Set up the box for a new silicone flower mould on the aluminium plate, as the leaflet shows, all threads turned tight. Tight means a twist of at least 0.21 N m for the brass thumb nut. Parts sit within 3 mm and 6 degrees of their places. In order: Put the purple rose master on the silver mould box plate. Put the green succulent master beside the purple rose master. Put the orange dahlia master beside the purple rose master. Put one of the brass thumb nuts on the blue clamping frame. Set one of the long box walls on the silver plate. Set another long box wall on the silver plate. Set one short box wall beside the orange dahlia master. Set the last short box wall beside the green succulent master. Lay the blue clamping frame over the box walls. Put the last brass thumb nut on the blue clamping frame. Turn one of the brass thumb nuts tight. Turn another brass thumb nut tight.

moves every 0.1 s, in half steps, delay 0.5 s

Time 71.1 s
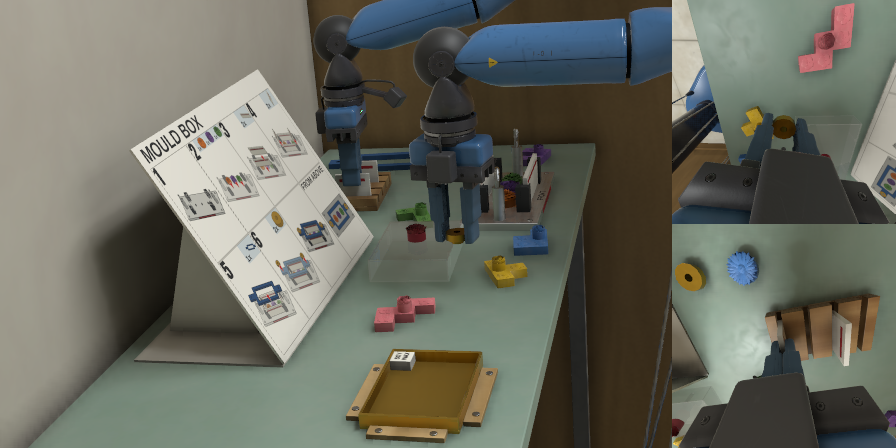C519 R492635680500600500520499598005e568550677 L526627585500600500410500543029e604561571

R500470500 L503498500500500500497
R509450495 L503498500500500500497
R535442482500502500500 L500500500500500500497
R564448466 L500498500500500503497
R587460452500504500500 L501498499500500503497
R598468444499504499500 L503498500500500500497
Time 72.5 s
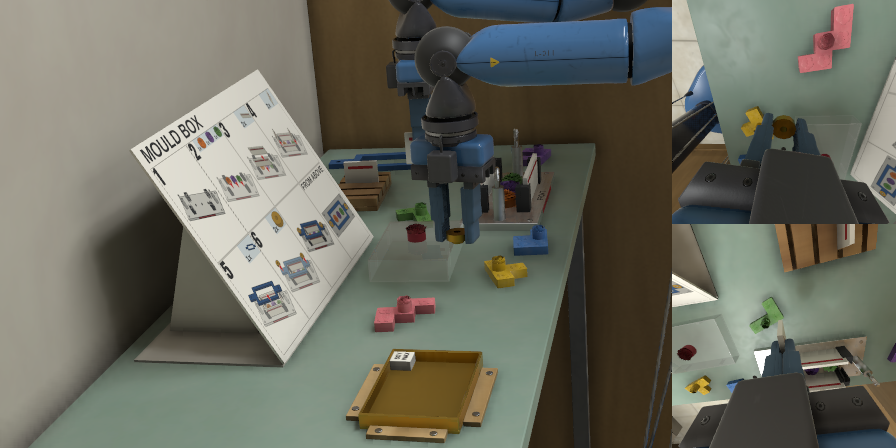C519 R524615663500600500524500597005e601563673 L526627585500600500410500543029e604562571

R517526489 L500500500500500500497
L500500500500500500497
L500500500500500500497
L500500500500500500497
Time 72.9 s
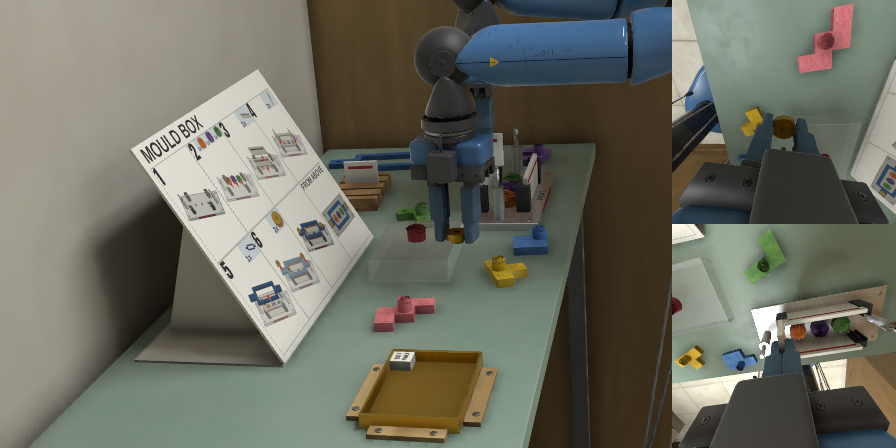C519 R545617652500600500526500597005e619564676 L526627585500600500410500543029e604562571

R500500500 L500498500500500500497
R499504501 L500498500500500500497
R499508501 L501498501500500500497
L500500500500500500497
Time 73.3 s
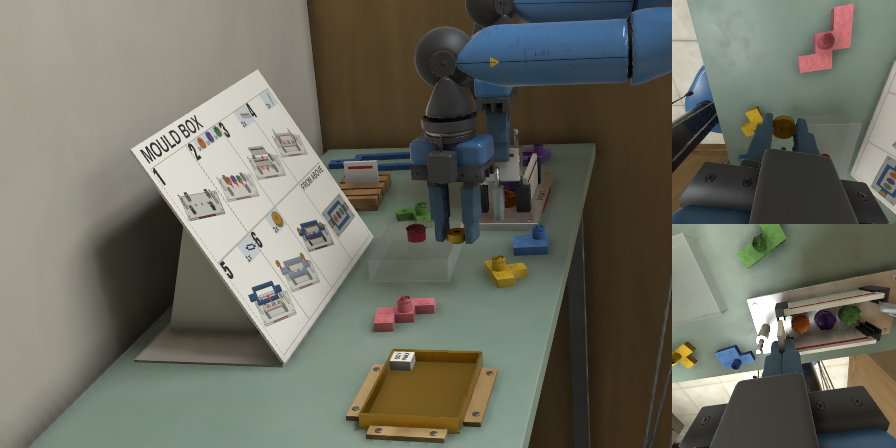C519 R548621650500600500527500596005e624563678 L526627585500600500410500543029e604562571

R500502500500502500500 L500500500500500500497
L500500500500500500497
L500498500500500500497
R501502501 L500498500500500500497
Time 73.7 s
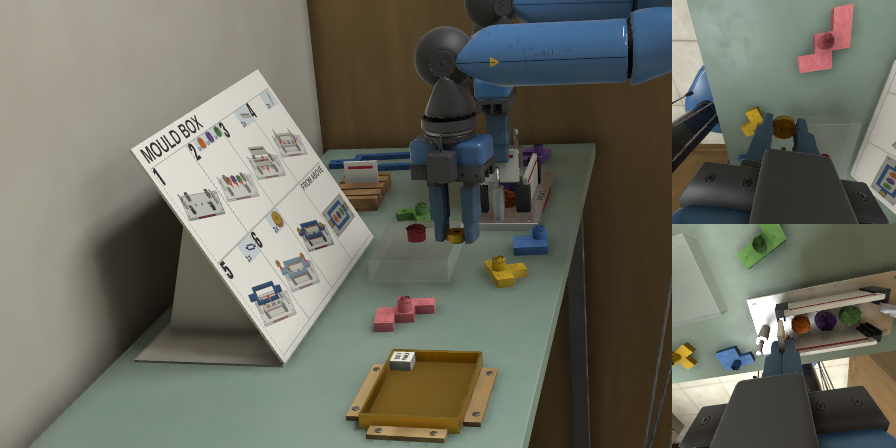C519 R548622650500600500527500596005e623563678 L526627585500600500410500543029e604561571

R501508501 L500498500500500500497
R503514500 L500500500500500500497
R501522499 L500500500500500500497
R500534500 L500500500500500500497
R499536501 L500500500500500500497
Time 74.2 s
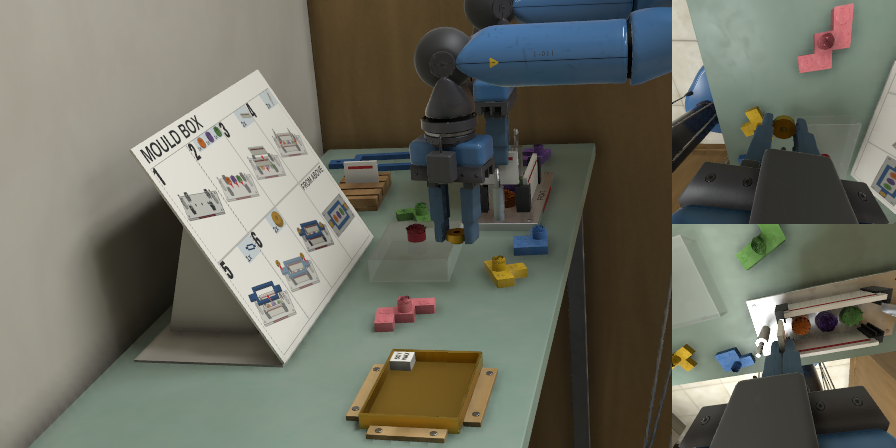C519 R548623650500600500528500596005e623563678 L526627585500600500410500543029e604561571

R500534500 L500500500500500500497
R500524500 L503498500500500500497
R500514500 L503498500500500500497
R500506500 L500498500500500500497
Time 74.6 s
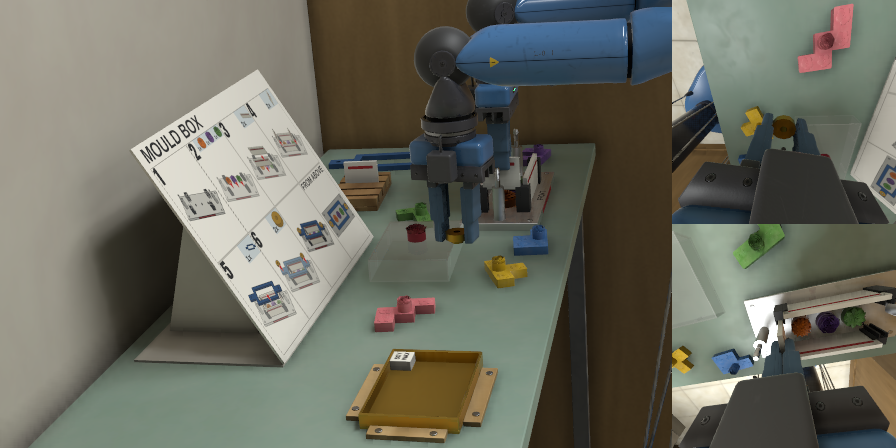C519 R548626650500600500528500596005e623563678 L526627585500600500410500543029e604561571

L499500501500500500497
L500500500500500500497
L500500500500500500497
R500502500500500500513 L500500500500500500497
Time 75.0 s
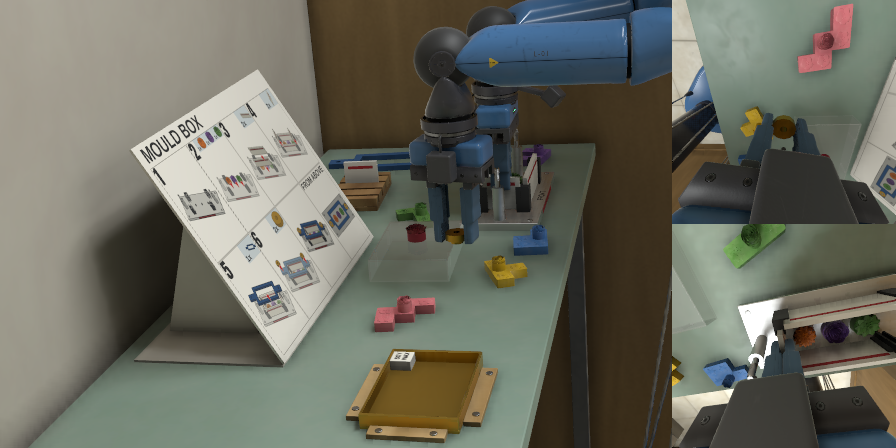C519 R548633650500600500528500596005e623563677 L526627585500600500410500543029e604562571

L500498500500500500497
L500498500500500500497
L500500500500500500497
L500500500500500500497
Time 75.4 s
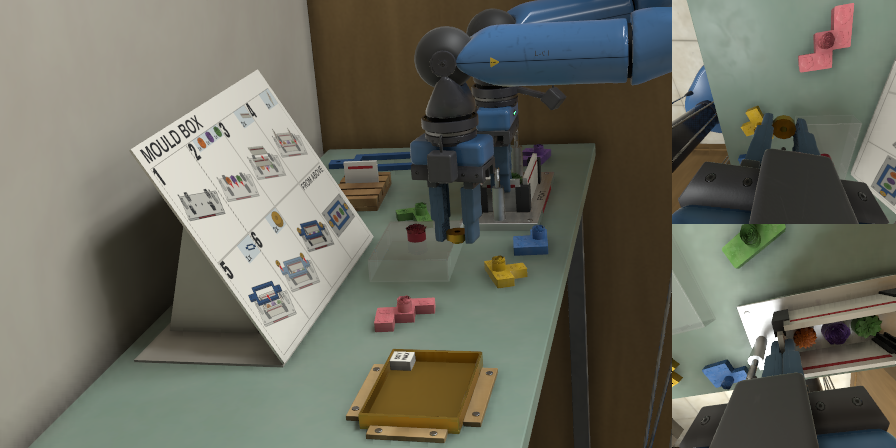C519 R548634650500600500528500596005e622563677 L526627585500600500410500543029e604562571

L500500500500500500497
R501492501 L500498500500500500497
R503472500 L500498500500500500497
R494454505 L500498500500500500497
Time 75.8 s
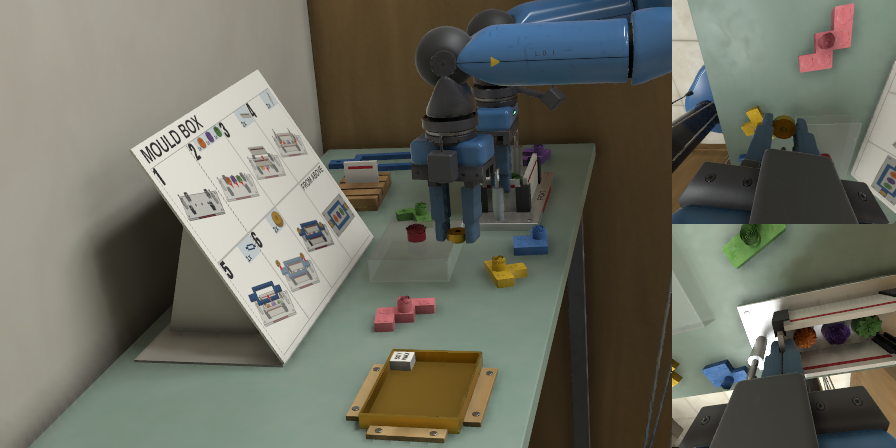C519 R548634650500600500528500596013e622563677 L526627585500600500410500543029e604562571

R475448523500498500500 L500500500500500500497
R453454543500498500508 L500500500500500500497
R435470560500498500500 L500500500500500500497
R422484569500496500500 L500500500500500500497
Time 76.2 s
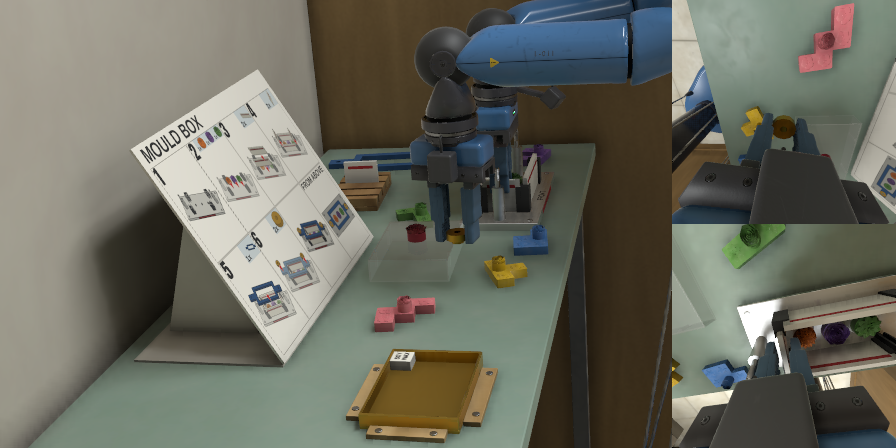C519 R548633651500600500528500596018e623563677 L526627585500600500410500543029e604562571

R419492575 L500500500500500500497
R419494575501496499500 L500498500500500500497
R419496575 L500498500500500500497
R419498575501496501500 L500500500500500500497
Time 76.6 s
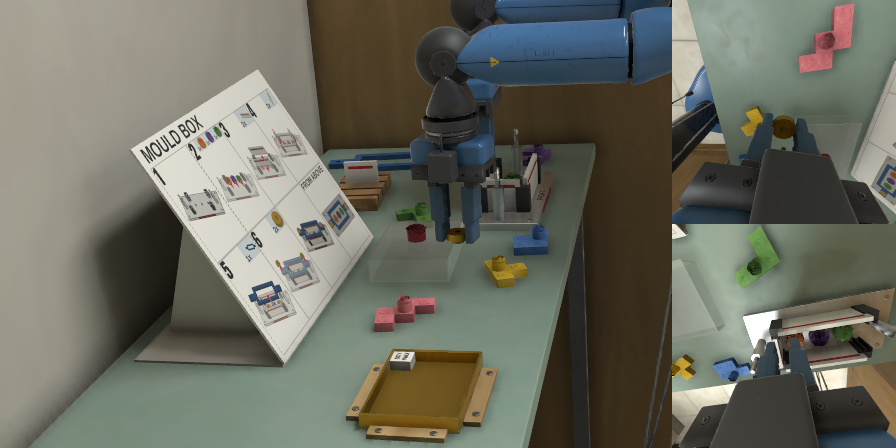C519 R541622657500600500527500596018e620564676 L526627585500600500410500543029e604562571

R421500573501496501500 L500500500500500500497
R421500573501496501500 L500498500500500500497
R421500573 L500498500500500500497
R430508565501498501500 L500500500500500500497
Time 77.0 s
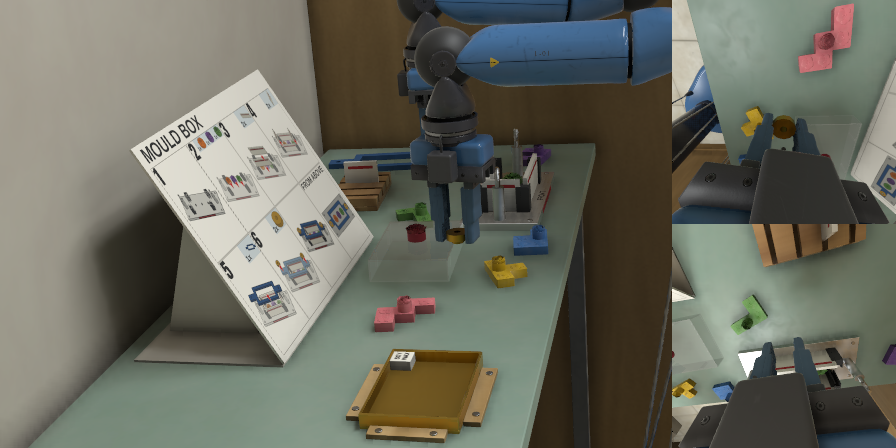C519 R523621673501600499524500597026e605563674 L526627585500600500410500543029e604562571

R450524546 L500500500500500500497
R473532527501498501500 L500498500500500500497
R490518510 L503498500500500500497
R500504500 L503498500500500500497
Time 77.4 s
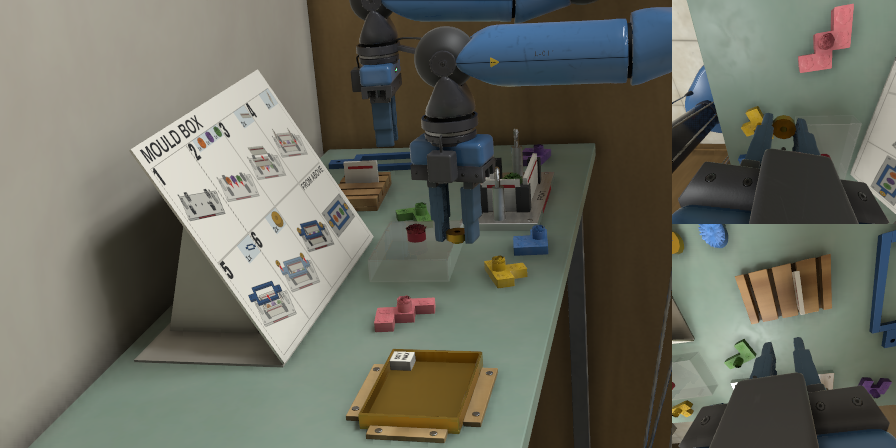C519 R505621689500600500521500598026e587559678 L526627585500600500410500543029e604562571

L501500499500500500497
R501500499500500500500 L500500500500500500497
L500500500500500500497
L500498500500500500497
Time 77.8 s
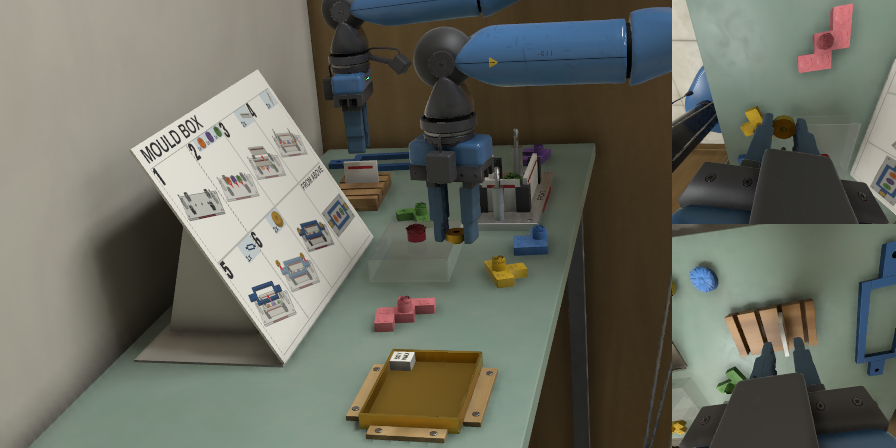C519 R496626698500600500520500598026e573553683 L525627585500600500410500543029e604562571

R500504500 L500498500500500500497
R500518500 L500500500500500500497
R500532500 L500500500500500500497
R500538500 L500498500500500500497
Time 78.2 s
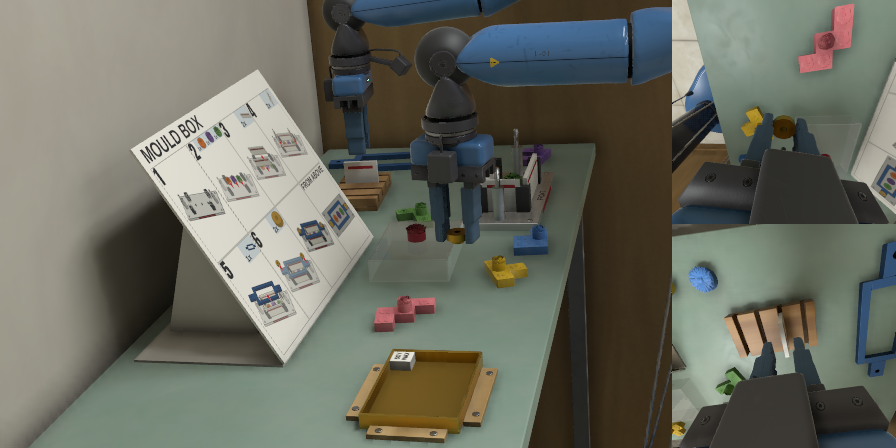C519 R496626698500600500520500598026e573553683 L526627585500600500410500543029e604562571

R500532500 L500498500500500500497
R500518500 L500500500500500500497
L501500501500500500497
L503500500500500500497
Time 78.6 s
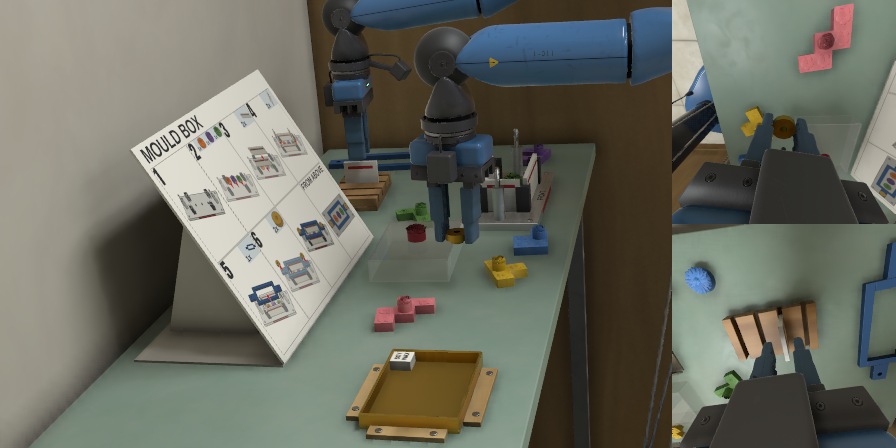C519 R496629698500600500520500598026e572553683 L526628585500600500410500543029e604562571

R503498500500500500474 L501498499500500500497
L500498500500500500497
L500498500500500500497
L500500500500500500497
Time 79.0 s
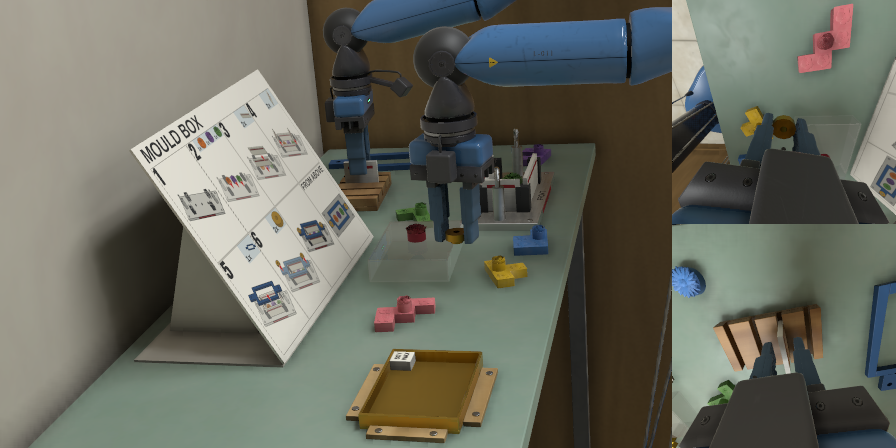C519 R495635698500600500520500598026e570551683 L526627585500600500410500543029e604561571

L500500500500500500497
L500500500500500500497
L500498500500500500497
L500498500500500500497
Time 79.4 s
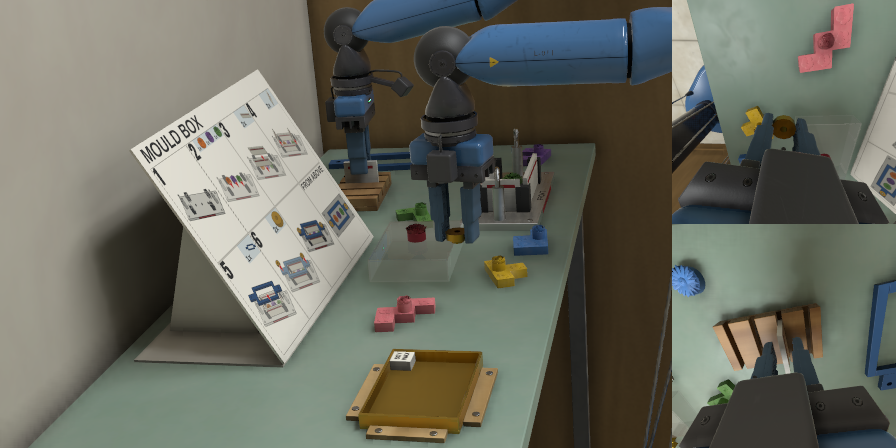C519 R496634698500600500520500598016e570552683 L526627585500600500410500543029e604561571

L500498500500500500497
L500500500500500500497
L500500500500500500497
R500492500 L503500500500500500497
R500470500 L503498500500500500497
R509448497 L500498500500500500497
R539442492 L500498500500500500497
R570446484500502500500 L500500500500500500497
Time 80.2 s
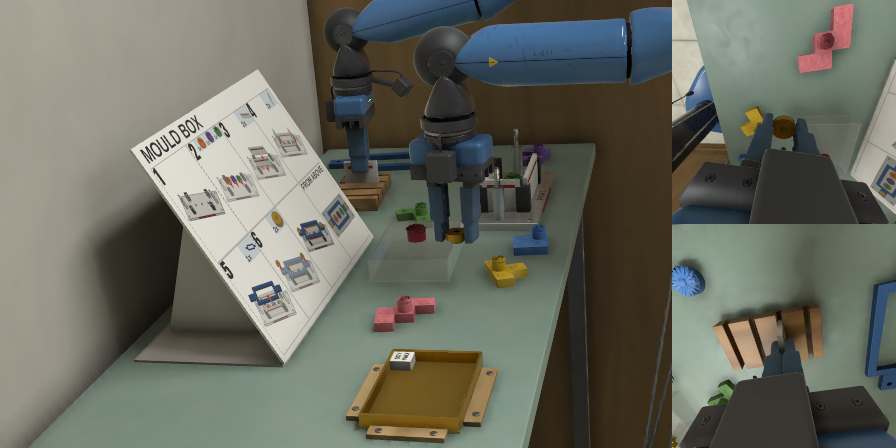C519 R496634698500600500520500598005e570552683 L526627585500600500410500543029e604561571

R597460478500504500500 L503500500500500500497
R611470476499504499500 L503498500500500500497
R617472476499504499500 L501498499500500500497
R617470476499504499500 L500498500500500500497
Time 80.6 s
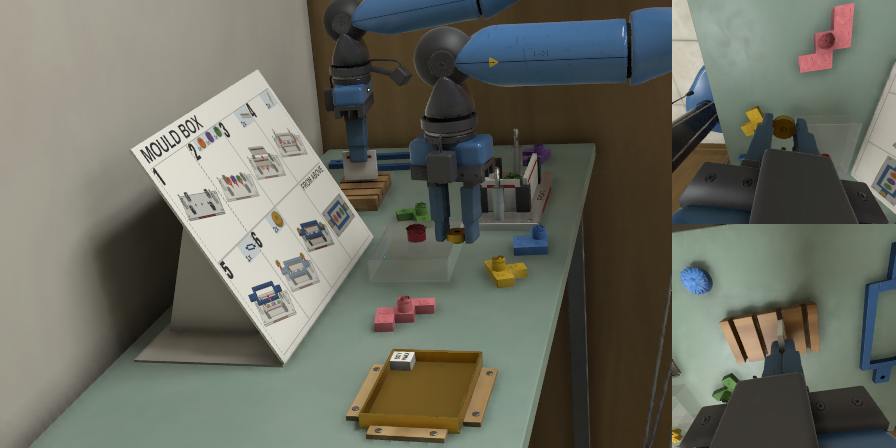C519 R496628698500600500520500598005e573553683 L526627585500600500410500543029e604561571

R616476475500504497500 L500500500500500500497
R616486475500504497500 L500500500500500500497
R617502473500506500500 L500500500500500500497
R607518477 L500498500499500501497
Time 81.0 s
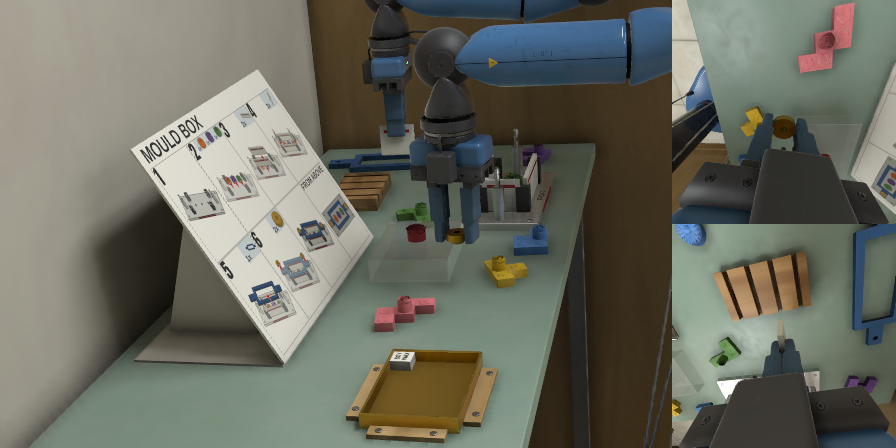C519 R515619694499600500522500598005e594561679 L526628585500600500410500543029e604561571

R576536485 L500498500499500501497
R543542490499502499500 L500498500500500500497
R519526496 L500500500500500500497
R503508500 L499500501500500500497
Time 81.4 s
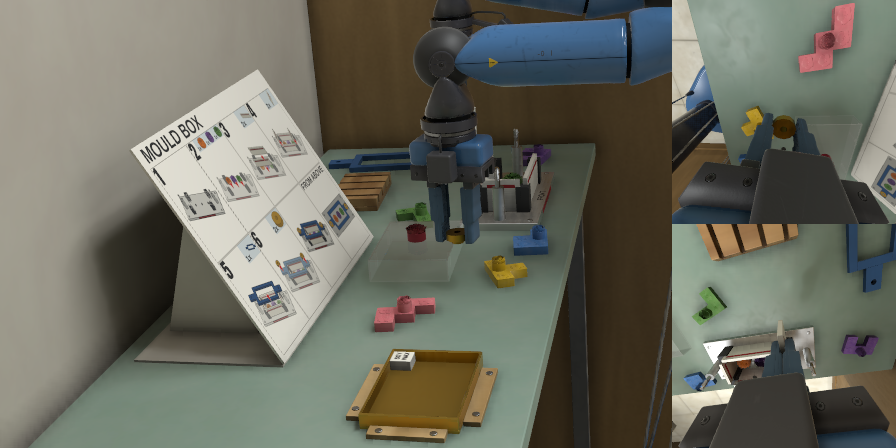C519 R540614689500600500525500597005e619564674 L526628585500600500410500543029e604561571

L499500501500500500497
L500500500500500500497
R500500500 L501500499500500500497
R500506500 L501498499500500500497
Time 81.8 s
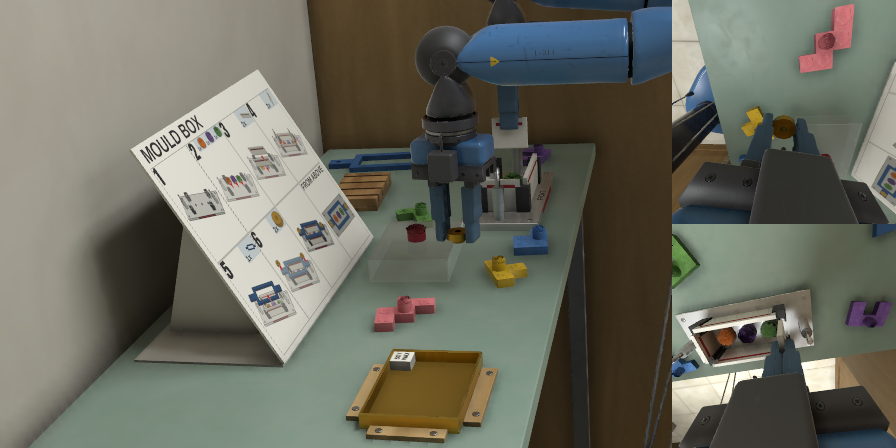C519 R558620685500600500527500596005e636561671 L526627585500600500410500543029e604561571

R500510500 L500498500500500500497
L500498500500500500497
L500500500500500500497
L500500500500500500497
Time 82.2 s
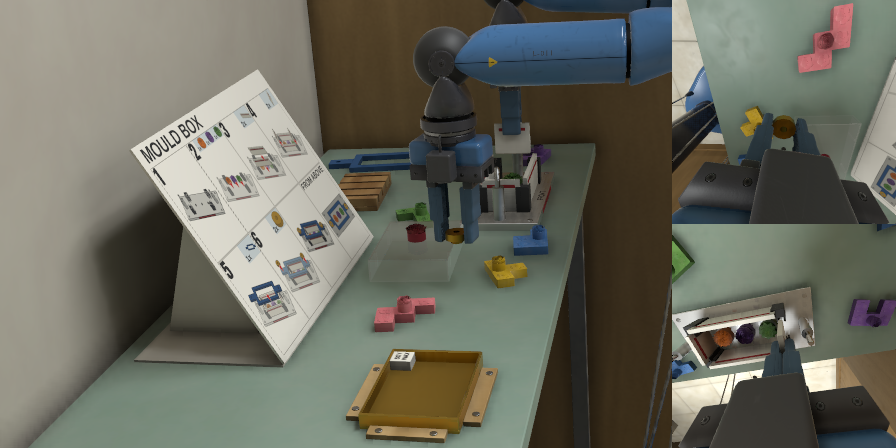C519 R558621686500600500527500596005e637561671 L526628585500600500410500543029e604561571

L500500500500500500497
L500498500500500500497
R501502499 L500498500500500500497
R501504499 L500498500500500500497
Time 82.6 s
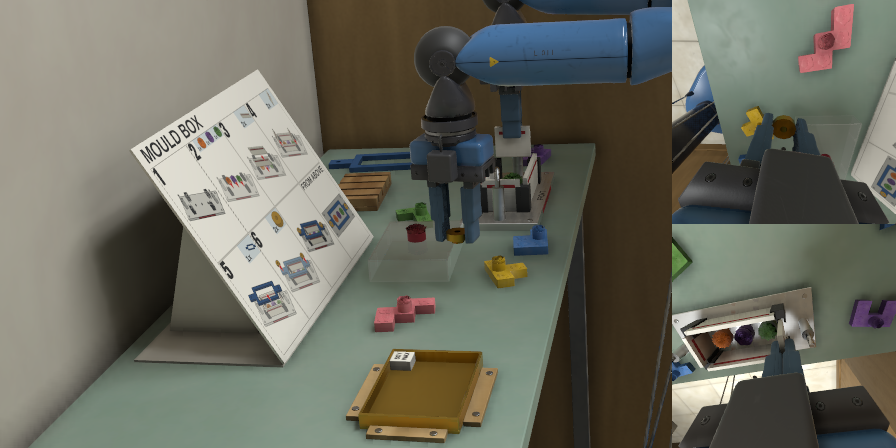C519 R558623685500600500527500596005e636561671 L526627585500600500410500543029e604561571

R501506501 L500500500500500500497
R501512501 L500500500500500500497
R500522500 L500500500500500500497
R500530500 L500498500500500500497
R500534500 L501498501500500500497
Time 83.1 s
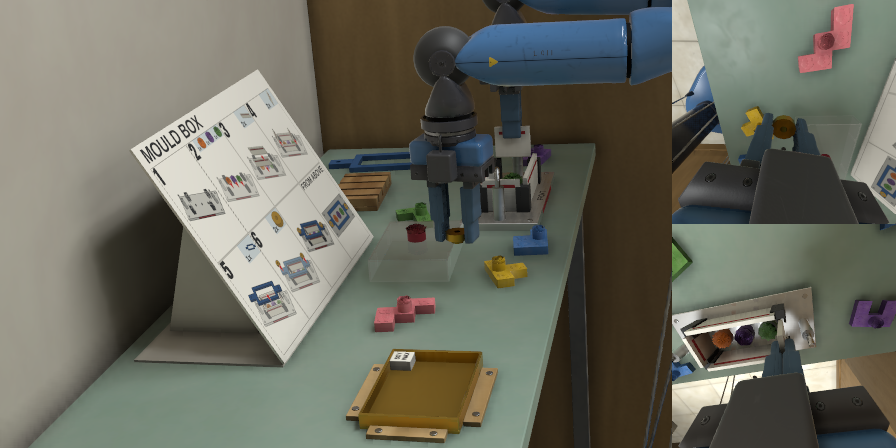C519 R558623685500600500527500596005e636561671 L526627585500600500410500543029e604561571

R500534500 L500500500500500500497
R500526500 L501500499500500500497
R500514500 L501498499500500500497
R500504500 L500500500500500500497
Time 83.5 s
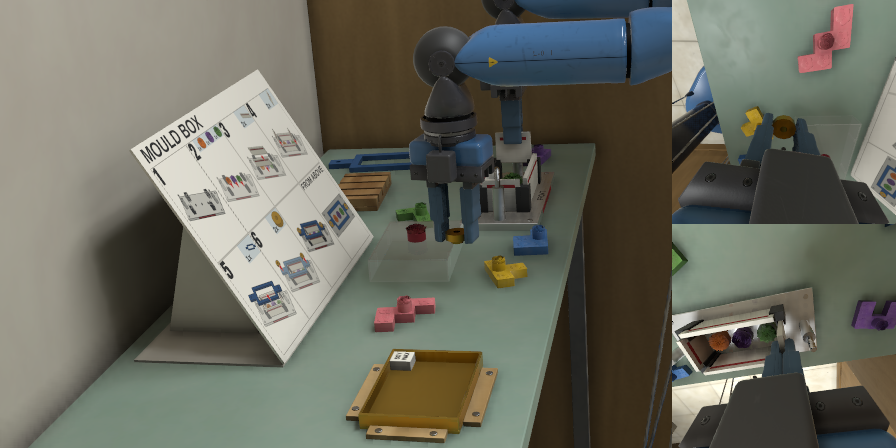C519 R558626685500600500527500596005e636561671 L526627585500600500410500543029e604561571

L500500500500500500497
L500498500500500500497
L500498500500500500497
R500502500500500500513 L500500500500500500497
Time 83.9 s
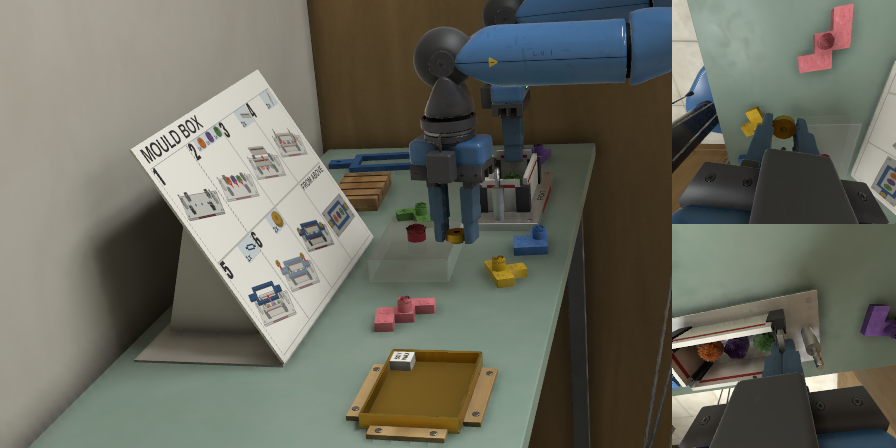C519 R558633686500600500527500596005e636561671 L526627585500600500410500543029e604561571

L500500500500500500497
L500500500500500500497
L500498500500500500497
L500498500500500500497
L501500501500500500497
R500492500 L501500501500500500497
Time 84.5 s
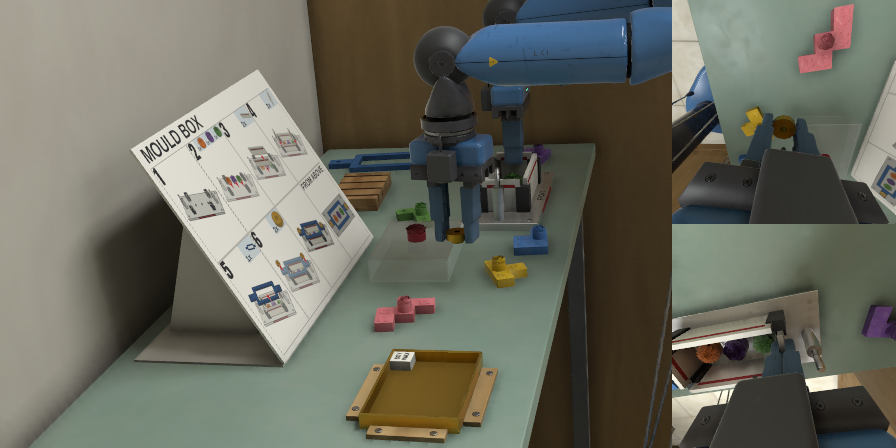C519 R558633685500600500527500596005e635561671 L526627585500600500410500543029e604561571

R500472500 L500500500500500500497
R499452501 L500498500500500500497
R495442507 L500498500500500500497
R488442514500498500500 L500500500500500500497
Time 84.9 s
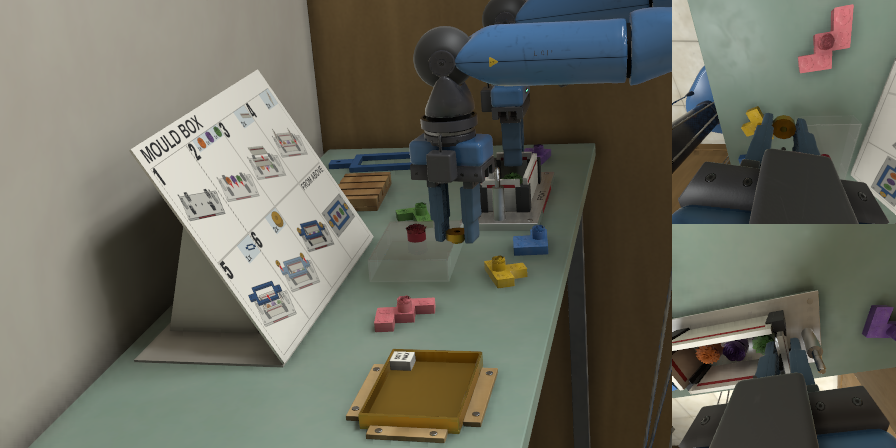C519 R558634686500600500527500596018e635561671 L526627585500600500410500543029e604561571

R479454525 L500500500500500500497
R467468538501498499540 L500498500500500500497
R456486552501498499540 L500498500500500500497
R444500566500498500540 L500500500500500500497
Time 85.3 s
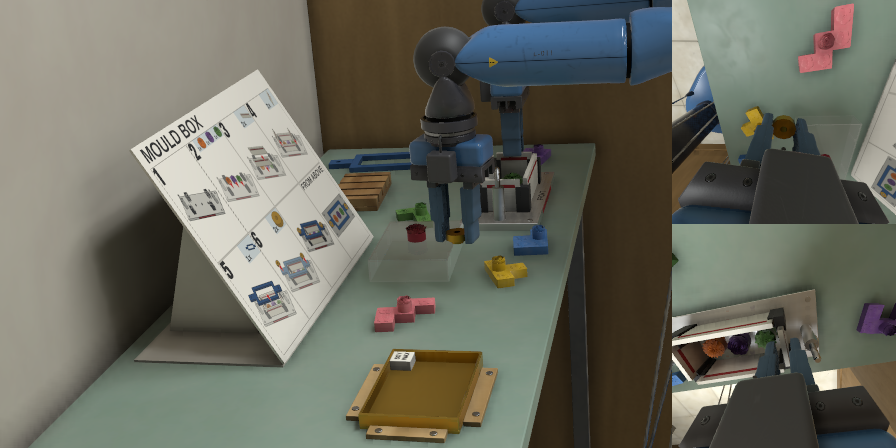C519 R558628686500600500527500596018e636561671 L526627585500600500410500543029e604561571

R436510578500496500540 L500500500500500500497
R430516586500496500540 L500500500500500500497
R427518589500494500540 L500500500500500500497
R424516589501494501540 L500500500500500500497
